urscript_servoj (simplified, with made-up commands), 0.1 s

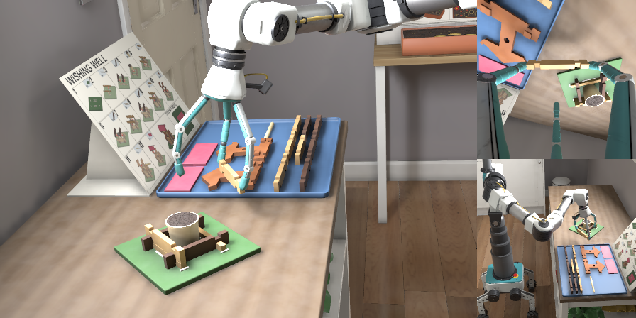R joints 71 47 -72 113 69 -85 -26, 618 -164 889, 22 12 -97, 0 99 13, 129, tips 0 -74 199, 67 40 199, -53 31 201. Torso joints 330. Base. Camera 315 948 1383, 20 -90 -38, -98 -18 -10
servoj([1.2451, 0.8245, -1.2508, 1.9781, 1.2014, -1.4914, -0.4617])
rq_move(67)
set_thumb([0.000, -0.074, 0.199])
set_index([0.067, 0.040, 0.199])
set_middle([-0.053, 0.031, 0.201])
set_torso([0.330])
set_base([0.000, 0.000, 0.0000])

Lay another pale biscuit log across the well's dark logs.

servoj([1.2761, 0.6767, -1.2708, 1.9054, 1.2047, -1.5088, -0.5233])
rq_move(89)
set_thumb([0.000, -0.065, 0.200])
set_index([0.056, 0.027, 0.201])
